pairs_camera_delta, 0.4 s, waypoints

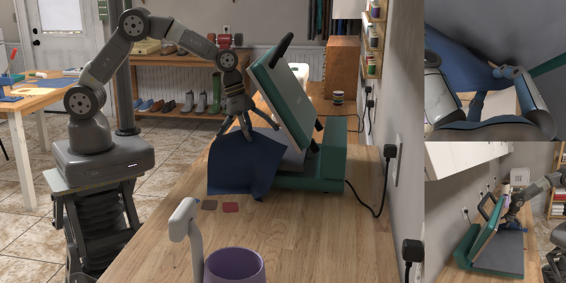R 110 -15 1340, 31 94 11, 91 -26 -32, 126, tips 0 -98 105, 4 0 119, 0 81 119, -10 0 123. Camera 605, -3 -94 -34

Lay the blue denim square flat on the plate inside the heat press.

position x=+28 y=-10 z=+71 rotation rx=-1.9 ry=-0.5 rz=+0.9 thumb thumb_x=+0 thumb_y=-1 thumb_z=-1 index index_x=-9 index_y=+0 index_z=-6 middle middle_x=+0 middle_y=+0 middle_z=+0 ring ring_x=+9 ring_y=+0 ring_z=-5
